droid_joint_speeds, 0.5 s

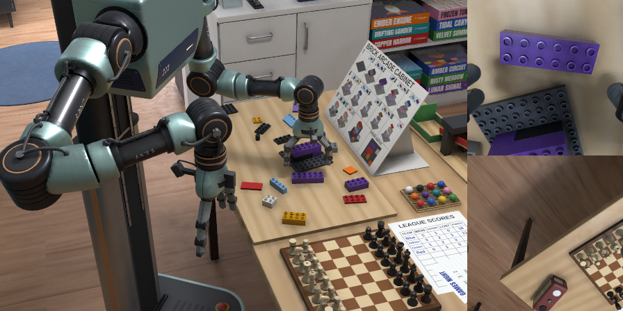R joints -3 72 133 75 -100 -49, 350 -360 326, 0 0 -100, 0 100 0, 126, tips 0 -75 146, 12 74 147, -12 74 147. L joints -8 13 104 13 -96 28, 376 299 72, 0 0 -100, -91 -41 -1, 105, tips 0 62 146, 12 -61 147, -12 -60 147. Torso joints 767. Base. Camera 741 -1246 1107, -31 78 -54, 94 34 -3

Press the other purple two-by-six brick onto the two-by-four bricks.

[0.00, 0.00, 0.00, 0.00, 0.00, 0.00, 0.00, 0.000, 0.000, 0.000, 0.000, 0.000, 0.000, 0.000, 0.000, 0.000, 0.05, -0.13, -0.05, -0.12, -0.01, -0.16, 0.16, 0.000, 0.000, 0.000, 0.000, 0.000, 0.000, 0.000, 0.000, 0.000, 0.000, 0.000, 0.000, 0.000]
